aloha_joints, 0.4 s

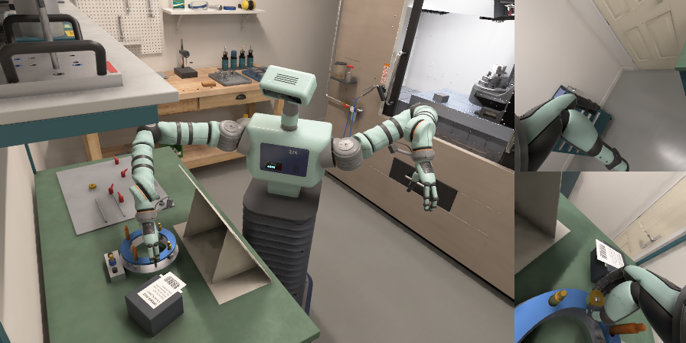R joints 83 82 -86 95 110 -42 10, 562 -322 77, -2 0 -100, 87 50 -2, 22, tips 13 23 104, 20 57 106, 5 57 105. L joints 77 140 -51 129 126 -79 67, 329 450 304, 0 0 -100, -91 -42 0, 81, tips 13 10 103, 18 -89 104, 3 -90 105. Torso joints 230. Base. Camera 1303 157 882, -85 -18 -50, -24 97 5
[1.339, 2.450, -0.888, 2.247, 2.200, -1.380, 1.173, 1.00, 0.013, 0.010, 0.103, 0.018, -0.089, 0.104, 0.003, -0.090, 0.105, 1.457, 1.439, -1.509, 1.660, 1.923, -0.735, 0.169, 0.27, 0.013, 0.023, 0.104, 0.020, 0.057, 0.106, 0.005, 0.057, 0.105, 0.230, 0.000, 0.000, 0.000]

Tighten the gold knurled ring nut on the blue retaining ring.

[1.339, 2.451, -0.888, 2.248, 2.201, -1.380, 1.173, 1.00, 0.013, 0.010, 0.103, 0.018, -0.089, 0.104, 0.003, -0.090, 0.105, 1.582, 1.391, -1.623, 1.851, 1.324, -1.108, 1.614, 0.09, 0.015, 0.041, 0.098, 0.019, 0.045, 0.102, 0.005, 0.047, 0.101, 0.230, 0.000, 0.000, 0.000]
